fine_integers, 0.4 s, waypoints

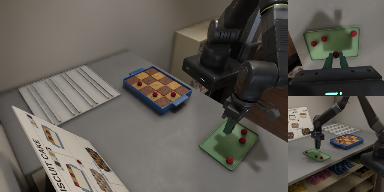R 391 402 917, 0 0 -100, 98 22 0, 21. Base. Camera 885 628 1419, -40 -66 -64, -87 49 4
39086,40211,91725,-19653,-24479,-42,2117,0,0,0

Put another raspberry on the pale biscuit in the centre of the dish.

41825,26536,94770,-19657,-24470,56,2022,8,4,-1
